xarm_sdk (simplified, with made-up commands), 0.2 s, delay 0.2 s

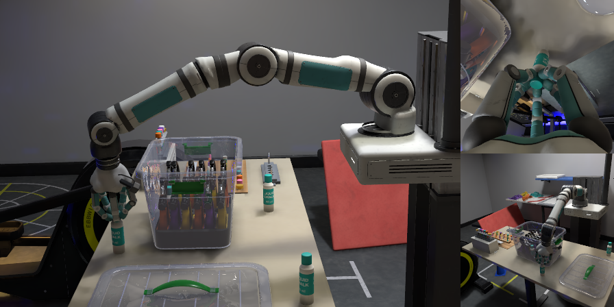R 775 62 113, -1 -24 -97, 99 -10 1, 17, tips 0 -17 146, 16 -5 146, 10 14 146, -10 14 146, -16 -5 147. Base. Camera 436 1735 718, 2 -97 -26, -100 -1 -3
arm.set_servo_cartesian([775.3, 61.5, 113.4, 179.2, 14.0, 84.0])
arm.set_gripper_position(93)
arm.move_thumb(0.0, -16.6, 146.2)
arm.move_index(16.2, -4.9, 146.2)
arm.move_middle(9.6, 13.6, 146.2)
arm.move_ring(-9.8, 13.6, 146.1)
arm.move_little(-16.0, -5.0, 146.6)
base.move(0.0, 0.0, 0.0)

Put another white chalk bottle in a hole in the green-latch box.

arm.set_servo_cartesian([775.2, 61.7, 199.4, 177.5, 11.3, 83.6])
arm.set_gripper_position(15)
arm.move_thumb(0.0, -6.2, 140.4)
arm.move_index(1.4, 0.2, 138.0)
arm.move_middle(1.1, 1.7, 137.7)
arm.move_ring(-2.0, 1.8, 138.5)
arm.move_little(-0.7, 0.0, 138.2)
base.move(0.0, -0.1, 0.0)
